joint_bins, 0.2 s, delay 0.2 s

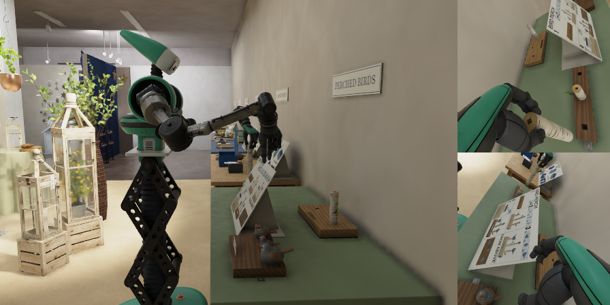R joints 35 55 -5 76 88 -103 -70, 452 -427 1127, -1 0 -100, 30 95 -1, 61, tips 14 9 124, 24 85 125, 6 85 125, -10 40 66, -22 39 59. L joints 28 49 -7 84 80 -88 -53, 489 365 1077, 0 0 -100, -53 85 0, 23, tips 15 -27 124, 24 -63 125, 7 -67 125, -10 -41 57, -21 -40 52. Torso joints 417. Base. Camera 247 -1636 1309, 6 99 -13, 100 -6 0

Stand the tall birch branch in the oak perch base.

128 128 128 128 128 128 128 164 128 128 128 128 128 128 128 128 128 128 128 128 128 128 128 132 127 126 126 103 142 169 20 128 129 128 128 127 128 128 128 128 128 127 127 128 127 128 128 128 128 128
